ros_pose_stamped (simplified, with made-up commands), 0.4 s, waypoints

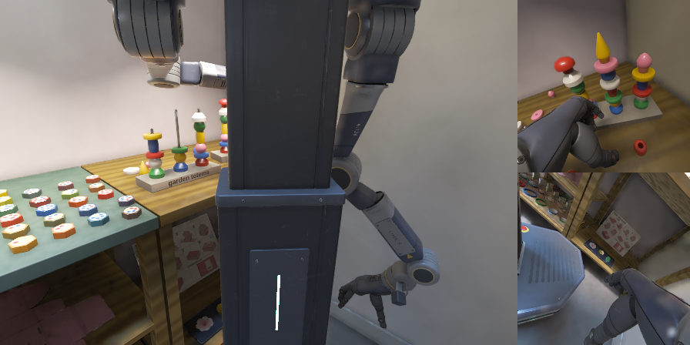R 103 -289 546, 0 0 -100, 65 76 0, 96, tips 15 -12 123, 21 106 124, 4 106 125, -13 107 122, -28 104 102. L 619 5 975, 27 -26 -93, -70 -71 0, 44, tips 15 -7 125, 15 -87 126, 6 -44 74, -10 -41 66, -22 -39 60. Base. Camera -475 50 1172, 94 -7 -32, -7 -100 1
right_pose: {position: {x: 0.1034, y: -0.2891, z: 0.5462}, orientation: {x: 0.347, y: 0.938, z: 0.000, w: 0.000}}
right_gripper: {position: 0.0960}
right_thumb: {thumb_x: 0.0150, thumb_y: -0.0120, thumb_z: 0.1231}
right_index: {index_x: 0.0211, index_y: 0.1057, index_z: 0.1242}
right_middle: {middle_x: 0.0040, middle_y: 0.1063, middle_z: 0.1253}
right_ring: {ring_x: -0.0125, ring_y: 0.1067, ring_z: 0.1216}
right_little: {little_x: -0.0281, little_y: 0.1044, little_z: 0.1022}
left_pose: {position: {x: 0.6186, y: 0.0054, z: 0.9750}, orientation: {x: 0.908, y: -0.374, z: 0.175, w: 0.070}}
left_gripper: {position: 0.0436}
left_thumb: {thumb_x: 0.0153, thumb_y: -0.0069, thumb_z: 0.1245}
left_index: {index_x: 0.0145, index_y: -0.0871, index_z: 0.1256}
left_middle: {middle_x: 0.0060, middle_y: -0.0438, middle_z: 0.0741}
left_ring: {ring_x: -0.0102, ring_y: -0.0407, ring_z: 0.0657}
left_little: {little_x: -0.0216, little_y: -0.0390, little_z: 0.0596}
base: {forward: 0.0000, left: 0.0000, turn_left: 0.000}

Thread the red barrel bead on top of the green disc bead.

right_pose: {position: {x: 0.1036, y: -0.2893, z: 0.5460}, orientation: {x: 0.347, y: 0.938, z: 0.001, w: 0.000}}
left_pose: {position: {x: 0.6405, y: -0.0591, z: 0.9038}, orientation: {x: 0.935, y: -0.297, z: 0.184, w: 0.056}}
left_thumb: {thumb_x: 0.0152, thumb_y: -0.0065, thumb_z: 0.1245}
left_index: {index_x: 0.0145, index_y: -0.0872, index_z: 0.1256}
left_middle: {middle_x: 0.0060, middle_y: -0.0438, middle_z: 0.0733}
left_ring: {ring_x: -0.0103, ring_y: -0.0407, ring_z: 0.0654}
left_little: {little_x: -0.0210, little_y: -0.0391, little_z: 0.0595}
